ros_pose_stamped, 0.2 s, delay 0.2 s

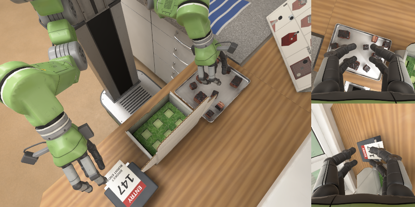R 521 -394 188, 59 -16 -79, -76 21 -61, 32, tips 18 -24 146, 18 24 147, -18 24 147, -18 -24 147. L 533 92 112, 47 14 -87, 28 -96 0, 32, tips 18 24 147, 18 -24 146, -18 -24 146, -18 24 146. Base. Camera 653 -288 652, -33 26 -91, 69 72 -4
right_pose: {position: {x: 0.5210, y: -0.3941, z: 0.1879}, orientation: {x: -0.575, y: 0.752, z: -0.257, w: 0.197}}
right_gripper: {position: 0.0318}
right_thumb: {thumb_x: 0.0184, thumb_y: -0.0243, thumb_z: 0.1464}
right_index: {index_x: 0.0184, index_y: 0.0236, index_z: 0.1469}
right_middle: {middle_x: -0.0184, middle_y: 0.0236, middle_z: 0.1469}
right_ring: {ring_x: -0.0184, ring_y: -0.0236, ring_z: 0.1469}
left_pose: {position: {x: 0.5333, y: 0.0917, z: 0.1123}, orientation: {x: -0.957, y: -0.137, z: -0.252, w: 0.038}}
left_gripper: {position: 0.0319}
left_thumb: {thumb_x: 0.0184, thumb_y: 0.0241, thumb_z: 0.1467}
left_index: {index_x: 0.0184, index_y: -0.0238, index_z: 0.1463}
left_middle: {middle_x: -0.0184, middle_y: -0.0238, middle_z: 0.1463}
left_ring: {ring_x: -0.0184, ring_y: 0.0238, ring_z: 0.1463}
base: {forward: 0.0000, left: 0.0000, turn_left: 0.000}

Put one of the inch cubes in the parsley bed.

right_pose: {position: {x: 0.5200, y: -0.3944, z: 0.1880}, orientation: {x: -0.575, y: 0.752, z: -0.257, w: 0.197}}
right_gripper: {position: 0.0321}
right_thumb: {thumb_x: 0.0184, thumb_y: -0.0243, thumb_z: 0.1472}
right_index: {index_x: 0.0184, index_y: 0.0239, index_z: 0.1470}
right_middle: {middle_x: -0.0184, middle_y: 0.0239, middle_z: 0.1470}
right_ring: {ring_x: -0.0184, ring_y: -0.0239, ring_z: 0.1470}
left_pose: {position: {x: 0.5658, y: 0.0902, z: 0.0769}, orientation: {x: -0.957, y: -0.147, z: -0.247, w: 0.037}}
left_gripper: {position: 0.0321}
left_thumb: {thumb_x: 0.0184, thumb_y: 0.0240, thumb_z: 0.1470}
left_index: {index_x: 0.0184, index_y: -0.0242, index_z: 0.1463}
left_middle: {middle_x: -0.0184, middle_y: -0.0242, middle_z: 0.1464}
left_ring: {ring_x: -0.0184, ring_y: 0.0241, ring_z: 0.1463}
base: {forward: 0.0002, left: 0.0002, turn_left: 0.000}
